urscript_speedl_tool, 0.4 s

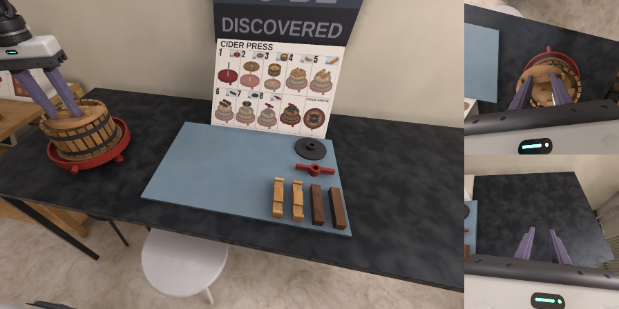R 543 294 201, 33 75 58, 87 0 -49, 34. L -421 294 432, 1 100 0, -99 1 -16, 42. Base. Head 12 46. Camera 493, 0 72 70, 100 0 0

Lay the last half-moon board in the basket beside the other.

speedl(in_tool([0.000, 0.000, 0.000, 0.00, 0.00, 0.00]), a=5) # right
rq_move(187) # right
speedl(in_tool([-0.019, 0.065, 0.012, 0.00, -0.01, 0.07]), a=5) # left
rq_move(191) # left
set_base([0.000, 0.000, 0.000])
set_head([0.00, 0.00])
